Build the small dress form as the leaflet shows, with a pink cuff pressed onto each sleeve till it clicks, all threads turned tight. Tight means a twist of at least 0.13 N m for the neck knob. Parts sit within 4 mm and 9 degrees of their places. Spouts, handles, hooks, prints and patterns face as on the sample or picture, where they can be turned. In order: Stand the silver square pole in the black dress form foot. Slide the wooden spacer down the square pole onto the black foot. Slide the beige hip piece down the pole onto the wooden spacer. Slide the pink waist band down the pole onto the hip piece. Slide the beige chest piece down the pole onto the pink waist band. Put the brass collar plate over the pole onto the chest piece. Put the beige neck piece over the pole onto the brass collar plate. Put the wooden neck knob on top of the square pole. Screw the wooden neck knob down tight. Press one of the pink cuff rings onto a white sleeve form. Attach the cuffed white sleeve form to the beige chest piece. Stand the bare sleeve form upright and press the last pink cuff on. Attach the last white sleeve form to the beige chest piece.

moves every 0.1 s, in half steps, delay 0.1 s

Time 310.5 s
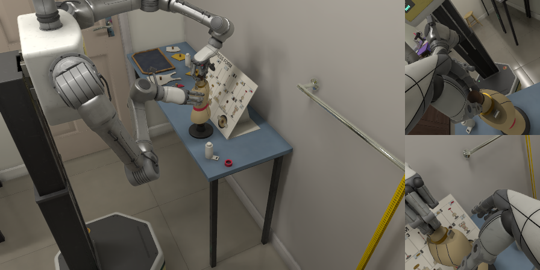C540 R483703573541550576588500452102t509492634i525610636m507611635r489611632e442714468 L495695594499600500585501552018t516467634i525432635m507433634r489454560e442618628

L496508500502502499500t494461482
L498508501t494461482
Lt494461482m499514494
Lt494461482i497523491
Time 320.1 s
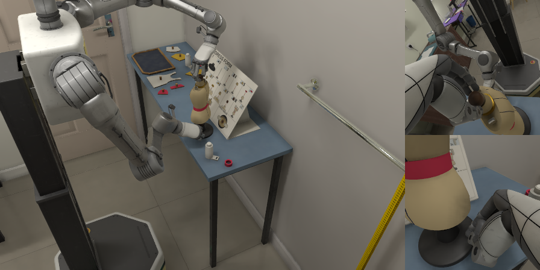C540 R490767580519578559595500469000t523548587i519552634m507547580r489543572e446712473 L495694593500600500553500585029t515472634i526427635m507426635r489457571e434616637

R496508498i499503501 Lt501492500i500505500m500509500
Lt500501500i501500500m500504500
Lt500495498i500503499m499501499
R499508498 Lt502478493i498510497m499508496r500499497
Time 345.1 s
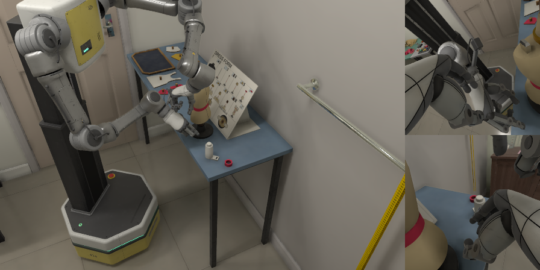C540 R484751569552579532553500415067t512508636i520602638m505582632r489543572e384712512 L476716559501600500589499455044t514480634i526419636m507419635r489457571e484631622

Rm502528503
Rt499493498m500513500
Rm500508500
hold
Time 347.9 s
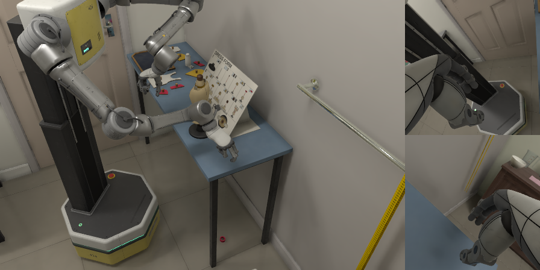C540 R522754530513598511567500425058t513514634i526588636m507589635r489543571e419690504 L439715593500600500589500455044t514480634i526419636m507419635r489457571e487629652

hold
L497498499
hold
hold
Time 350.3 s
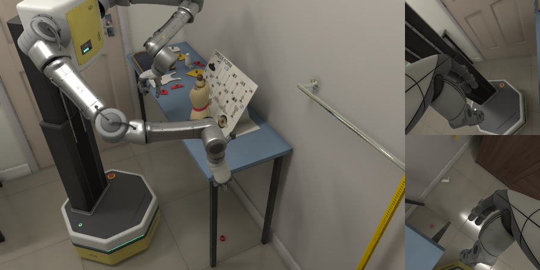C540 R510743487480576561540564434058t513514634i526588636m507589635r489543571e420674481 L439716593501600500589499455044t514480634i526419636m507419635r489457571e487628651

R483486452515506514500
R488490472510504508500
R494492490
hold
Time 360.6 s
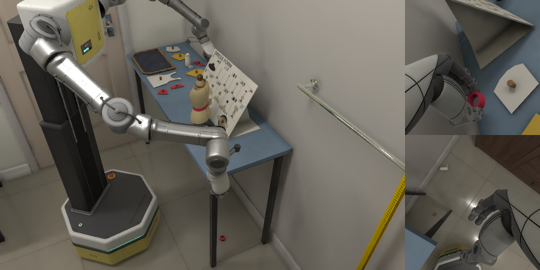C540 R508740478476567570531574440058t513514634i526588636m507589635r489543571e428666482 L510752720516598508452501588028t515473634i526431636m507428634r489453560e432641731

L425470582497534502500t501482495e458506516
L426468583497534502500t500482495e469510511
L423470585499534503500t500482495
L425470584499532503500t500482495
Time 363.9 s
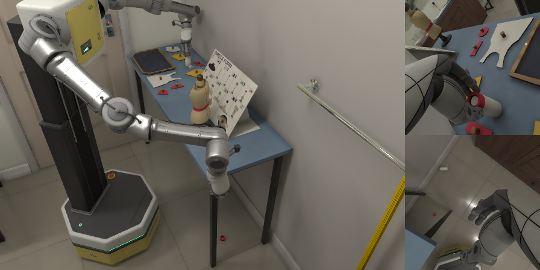C540 R508741477476567570531574440058t513514634i526588636m507589635r489543571e428665482 L474750760514599496508502600026t515474634i526433636m507430634r489453560e434658724

Lt502460485i496523491m499513495
Lt503458483i496524490m500514494
Lt503459483
Lt503459483
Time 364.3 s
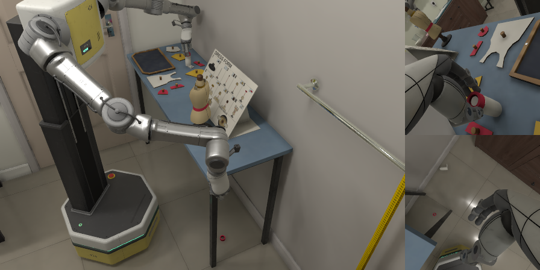C540 R508741477476567570531574440058t513514634i526588636m507589635r489543571e428665482 L474750760514599496508503600026t515473634i527433636m507430633r489453560e433660723

L495512496t502459483
Lt503459483e491516493
L495512496t505459483i495522491m498515494
Lt505459483
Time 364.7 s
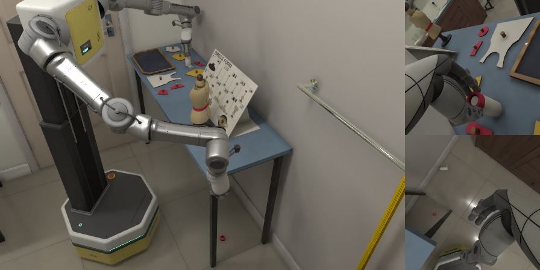C540 R508741477476567570531574440058t513514634i526588636m507589635r489543571e428665483 L474750760514599496507503600026t515473634i527433636m508430633r489453560e433661723

Lt505459483
Lt505459483
Lt505459483
L496510498t504464487i496520493m500512496e484504505
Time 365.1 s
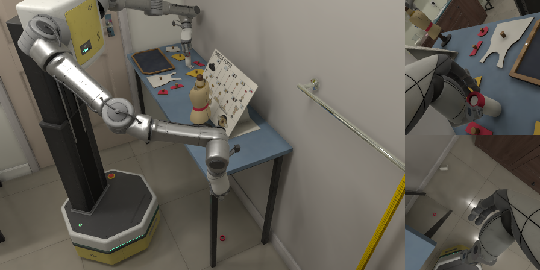C540 R508741477476567570531574440058t513514634i526588636m507589635r489543571e428665483 L474750760514599497508502600026t515473634i526433636m506430633r489453560e433662723

L496504498t503468489i497518493m500510496e467500515
L496496498t503471491i497517494m500509497e456494524
Re512490512 L495486496t503473491i498516494m500508497e456488524
L495478496t502474492i497515495e463484520
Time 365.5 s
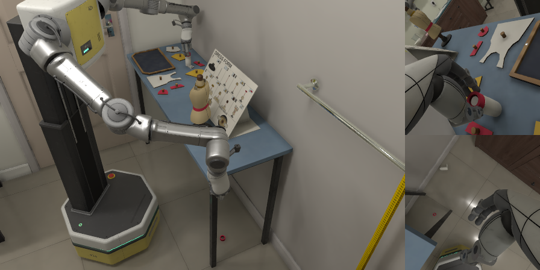C540 R508741478476567570531574440058t513514634i526588636m507589635r489543571e428666482 L474750760513599497508502600026t515473634i526432636m506429634r489453560e427661726

L495474496t502478494i497513496m500506498e476484514
L494480494t501484496i498511497m500504499
Lt501484496
Lt501484497
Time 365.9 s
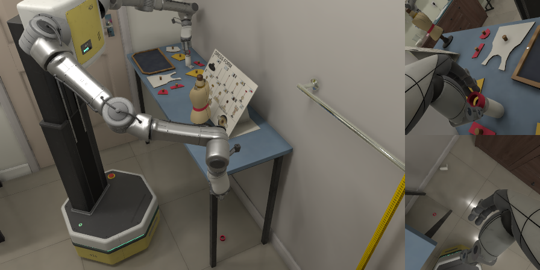C540 R508740478476567570531574440058t513514634i526588636m507589635r489543571e428665483 L474746759513599497508502600027t515473634i526431636m506428634r489453560e420658731

L499498498t502484497
Lt502484497
hold
L495494496
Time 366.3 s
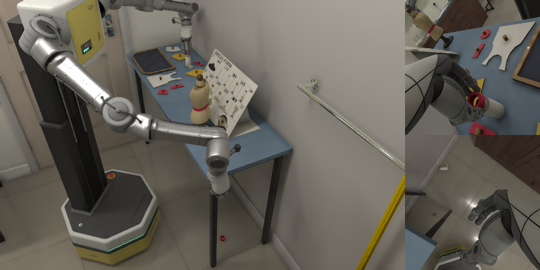C540 R508740478476567570531574440058t513514634i526588636m507589635r489543571e428665483 L474746760513599496508503600027t515474634i527432636m506428634r489453560e420658730

L496488498
L497486499t502484496
L500486500t502484496
L500488500t502484496
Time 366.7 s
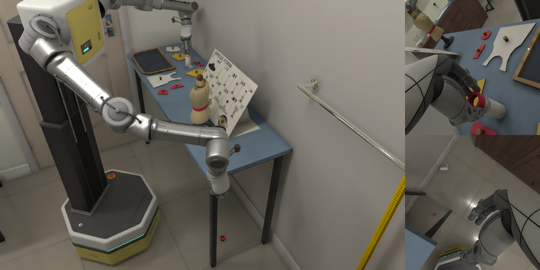C540 R508740478476567570531574440058t513514634i526588636m507589635r489543571e428665483 L474744760513599496508503600027t515474634i527432636m506428634r489453560e419657731

L499492498
hold
hold
L496506498t503481495i497512496m500506498
L496516498501500502500t504472491i496517494m500510496
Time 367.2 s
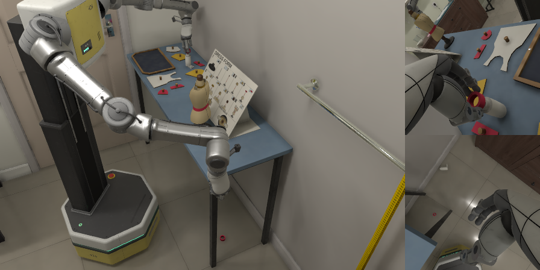C540 R508741478476567570531574440058t513514634i526588636m507589635r489543571e428665483 L475744760513599496508503600027t515474634i527432636m506428634r489453560e419657731

L496518498t504470490m500511496
L498514497t505469489i497520493m500513495
L496512498t505469489
L497512499t505469489
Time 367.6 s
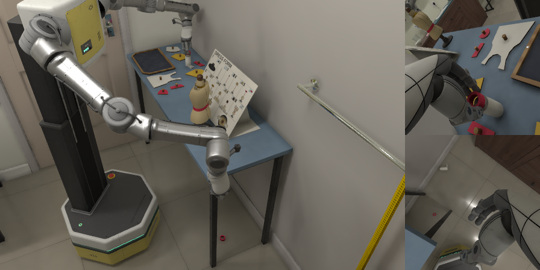C540 R508741478476567570531574440058t513514634i526588636m507589635r489543571e428665483 L475748760513599496508503600026t515473634i527432636m507429634r489453560e425660728

L498510501502500499500t505469490e553516464
L499508494500500500500t505467489i496521493m499514495e550516463
L494506490t506463486i495522492m499516494e532510476
Lt506459483i495524491m499517493e514506489
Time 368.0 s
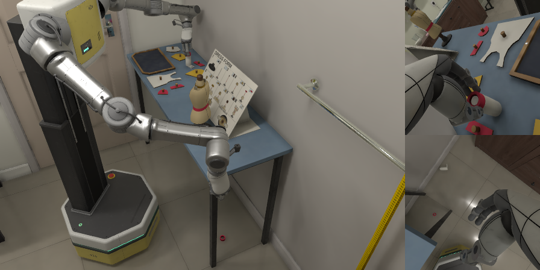C540 R508741478476567570531574440058t513514634i526588636m507589635r489543571e428665483 L475750760513599496507503600026t515473634i527432636m507429634r489453560e433662723

Lt507457481i495524490m499517492
Lt507457481
L495506496t507458482
Lt507458482
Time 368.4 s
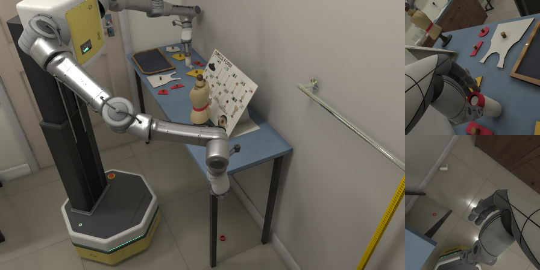C540 R508741478476567570531574440058t513514634i526588636m507589635r489543571e428665483 L475750760513599496508503600025t515473634i526432636m506429634r489453560e434662721

L494508494t507458482i496525490
Lt507458482
Lt507458482m500517493
Lt507458482
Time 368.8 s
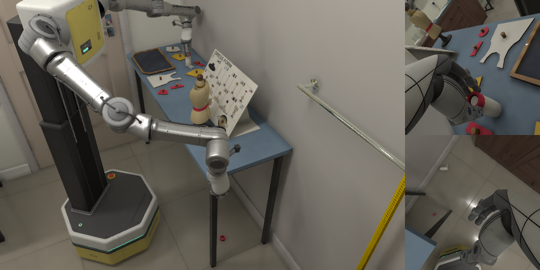C540 R508741477476567570531574440058t513514634i526588636m507589635r489543571e428665483 L474750760513599496508503600025t515473634i528433636m506429634r489453560e435662721

Lt507458482
Lt507458482
hold
L494508494
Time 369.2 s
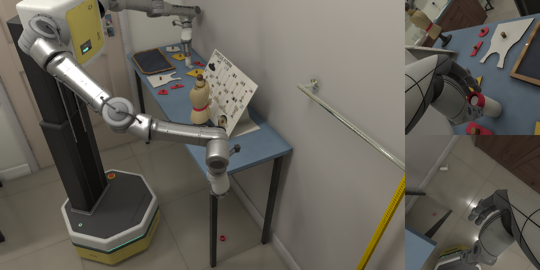C540 R508741477476567570531574440058t513514634i526588636m507589635r489543571e428665483 L474750760513599496508503600025t515473634i528433636m507429634r489453560e435662721

hold
hold
hold
L496504498t507463485i494521491m499515494e455524515
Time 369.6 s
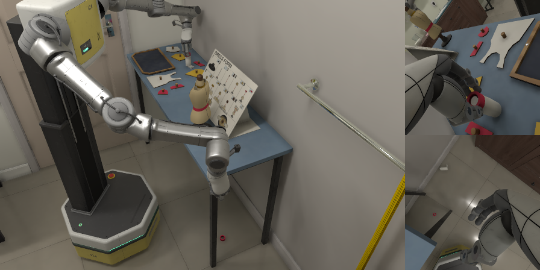C540 R508741477476567570531574440058t513514634i526588636m507589635r489543571e428665483 L474750760513599496508503600025t515473634i528434636m507429634r489453560e436662721

L495496496t507466488i494520493m499513495e425532531
L492486495t507469490i494518494m500512496e428520531
L492478495t507471491i495518494m500511496e452504524
L495474496t507473492i497518494m500510496e473498516
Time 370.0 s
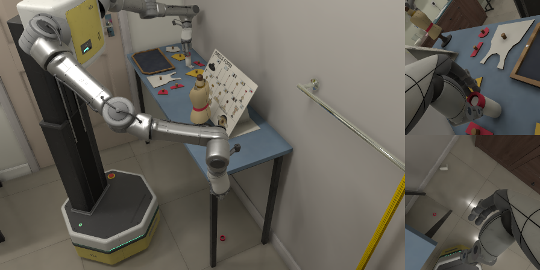C540 R508740478476567570531574440058t513514634i526588636m507589635r489543571e428665483 L474749759512599496508503600026t515473634i526432637m507429634r489453560e424666725

L497476495t507476493i498516494m500508496e486498511
Lt506481496i498513496m500506498e498498504
Lt506482496
Lt507481495
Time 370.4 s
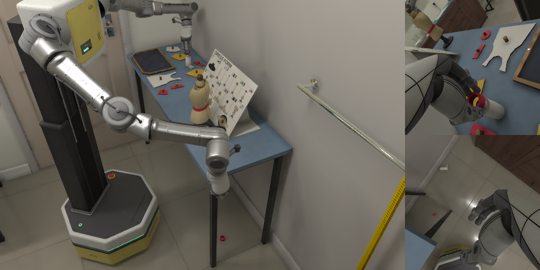C540 R508741477476567570531574440058t513514634i526588636m507589635r489543571e428665483 L474746759512599496508503600027t515474635i526432637m507429634r489453560e419665728

Lt507481495
L496494498t507482496
L498488497498500501500t507482496
L499484498499500503500t507482496
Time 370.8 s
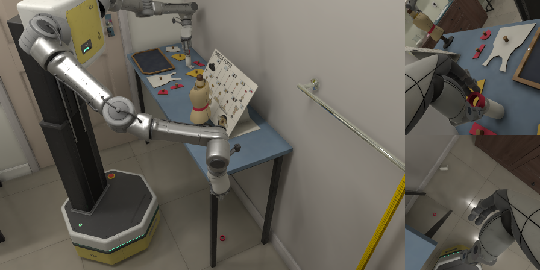C540 R508741478476567570531574440058t513514634i526588636m507589635r489543571e428665483 L474745759512599496507503600027t515474634i526432637m507429634r489453560e418665728

L500488500500500504500t507482496m500506498
L500494500500500504500t507482496
L499496498t507482496
Lt507482496
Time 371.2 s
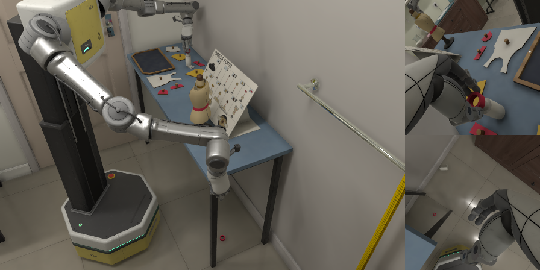C540 R508741478476567570531574440058t513514634i526588636m507589635r489543571e428665483 L475744760510599496507504600027t515474634i526432637m507429634r489453560e421664727

Lt507482496
Lt507482496
Lt507482496
Lt508482496
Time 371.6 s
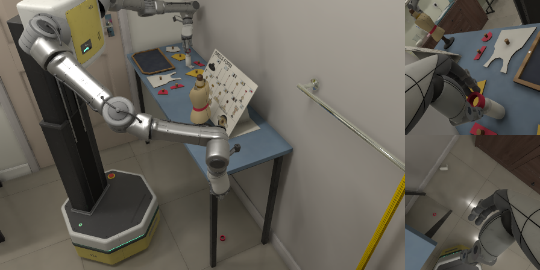C540 R508740478476567570531574440058t513514634i526588636m507589635r489543571e428665483 L475744760510599496507504600027t515474634i526432637m507429634r489453560e422663727

Lt508474492i497516494m500510496
Lt509468489i496519493m499513495e510516489
Lt509468489i496520493e511524484
Lt509466488m500513495e517522481
L498500497t509468489m500512495
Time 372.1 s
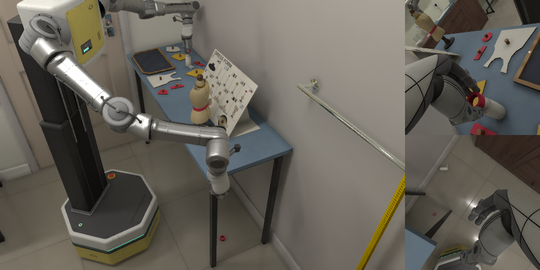C540 R508741478476567570531574440058t513514634i526588636m507589635r489543571e428665483 L475744760510599496507504600026t515473634i525432637m506429634r489453560e422666726

L500506496501500502500t509468489
L498514497t509468489
L498514497t509468489
L496512493t509468489e538492489
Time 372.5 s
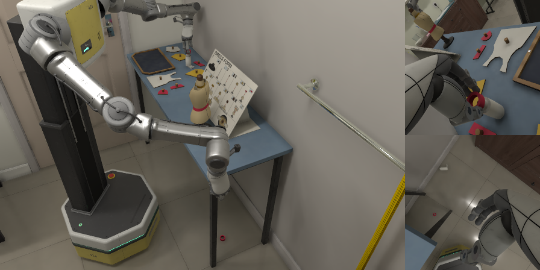C540 R508741478476567570531574440058t513514634i526588636m507589635r489543571e428665483 L475746759509600496507504600026t515473634i525432637m506429634r489453560e428666723

L496512493500500500500t509468489e536482490
L494510494t509468489e535478493
L493508497t509466488i497521492m500514494e532482488
L496502498t505479494i498513496m500508497e525490487
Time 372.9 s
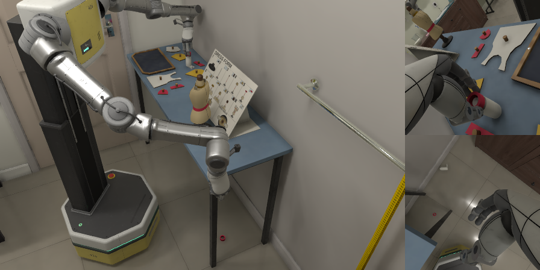C540 R508741478476567570531574440058t513514634i526588636m507589635r489543571e428665483 L475749759509600495507504600026t515473634i525432637m506429634r489453560e433663722

L496498498t501496500i500502500m500502500e514496492
Lt500501500i500499500m500499500e504500495
Le499500498
Lt500500499i499499500m500499500e499500498
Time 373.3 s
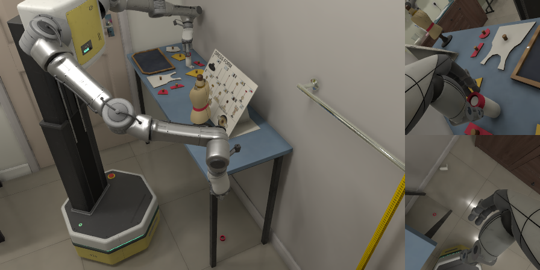C540 R508741478476567570531574440058t513514634i526588636m507589635r489543571e428666482 L475750759509599496507504600029t514475635i526431637m506428635r489453560e437662720

Lm500499500e499500498
Lt500503500i499496500m500496500e498502497
Lt499506500i500491498m500491500r500502504e498502497
Li500489498m501491500r500501505e501500497
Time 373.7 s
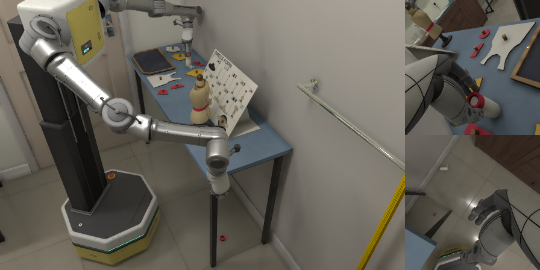C540 R508741478476567570531574440058t513514634i526588636m507589635r489543571e428666482 L475750759509599496507504600035t514477634i525427637m506425635r489453560e437662720

Lt500502500i501493499m501495501r500501506e501500497
Lt500499500i501498500m501500501r500501506e499500498
Lr500501505e499500498
Li500501500m500502500r500501504e499500498
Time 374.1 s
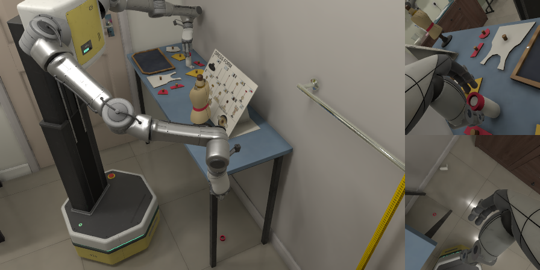C540 R508741478476567570531574440058t513514634i526588636m507589635r489543571e428666482 L475750759509599496507504600046t514480634i525419635m507418635r489455567e437662720

L498492497502500503500t500499500e498500497
L498486497504500507500e503498501
L501480497505500509500e508496498
L503478501506500510500e511492496
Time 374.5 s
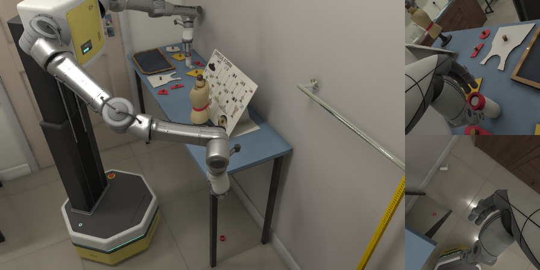C540 R508740478476567570531574440058t513514634i526588636m507589635r489543571e428665483 L475749759506600497507503600043t514479634i526420635m507420636r489456571e437662720

L503482498505500509500e519492493
L500486496503500505500e521494492
Le515496494
L500494496501500502500
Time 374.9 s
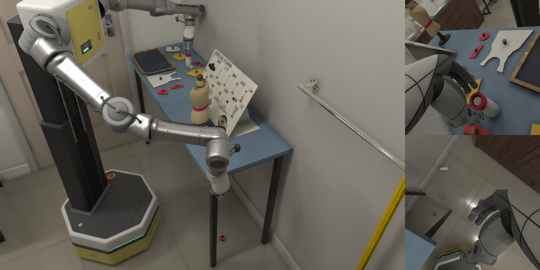C540 R508740478476567570531574440058t513514634i526588636m507589635r489543571e428665483 L475746760500600500507500600043t514479634i526420635m507420636r489456571e439660719

L499496498
Lt500497500i500503500m500503500e500502500
Lt501494500i500506500m500507500
Lt501491500i500509500m500509500
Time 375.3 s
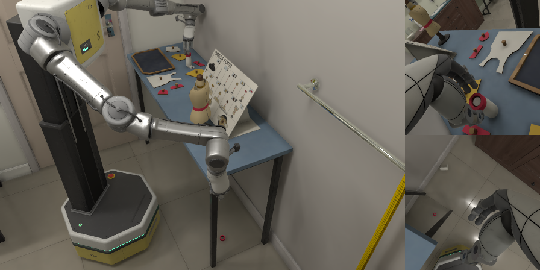C540 R508740478476567570531574440058t513514634i526588636m507589635r489543571e428665483 L475746760499600500507500600042t514478634i525420635m507420636r489456571e440660719

Lt502490500i500510500m500510500
Lt502490500i500510500m500506500
Lt501497500i500505500m500506500
Lt500497500i500504500m500504500
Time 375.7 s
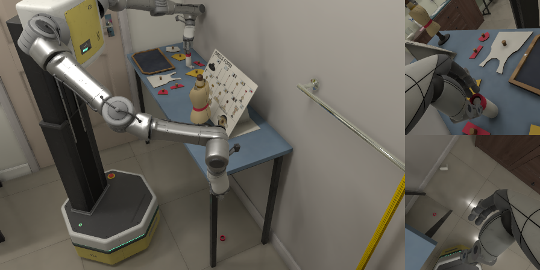C540 R507740478476567570531574440058t513514634i526588636m507589635r489543571e428665483 L475746760499600500507500600019t516467634i526432636m507432636r489456571e440660719

Lt500496499i500503499m500503499
Lt500501500i500501500m500501500
Lt500499500
L504498495t500493498i499504499m500504498r500500499
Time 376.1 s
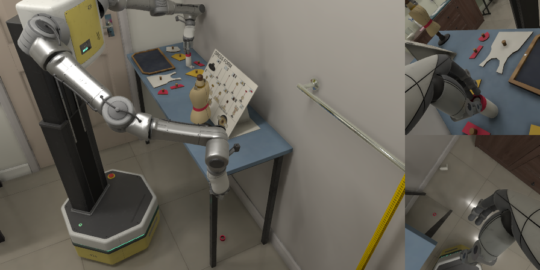C540 R507740478476567570531574440058t513514634i526588636m507589635r489543571e428665483 L475746760499600500507500600012t516464634i526436635m507435635r489456571e440660719

L503502493t500501500i500501500m500501500r500501500e482508509
L502504492t500501501i500499500m500499500e478510511
L499504494e494504501
Le509500495
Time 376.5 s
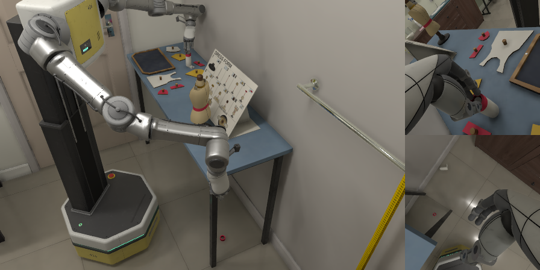C540 R508740478476567570531574440058t513514634i526588636m507589635r489543571e428665483 L476747759499600500507500600011t516463634i525436635m507436635r489457571e438661720

hold
hold
L497500499
hold
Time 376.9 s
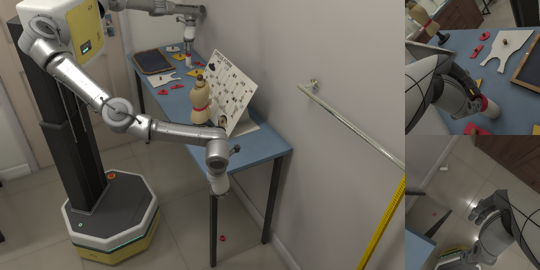C540 R508741477476567570531574440058t513514634i526588636m507589635r489543571e428665483 L476747759500600500507500600011t516463635i525436635m507436635r489457571e438661720

L497502499
L495504499
hold
hold
